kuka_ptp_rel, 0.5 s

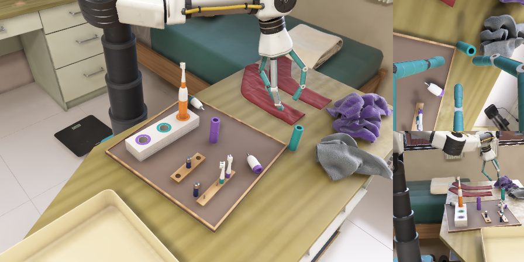R joints 64 9 -73 71 -128 75 -116, 621 126 172, 30 15 -94, 95 -13 28, 51, tips 0 -32 199, 28 16 199, -28 16 200. Torso joints 534. Camera 961 -552 690, -52 53 -67, 69 73 4

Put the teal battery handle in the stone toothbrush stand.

PTP_REL {A1 -1.29, A2 -6.03, A3 0.43, A4 -14.39, A5 -0.15, A6 -8.41, A7 -6.85}
GRIP(51.6)
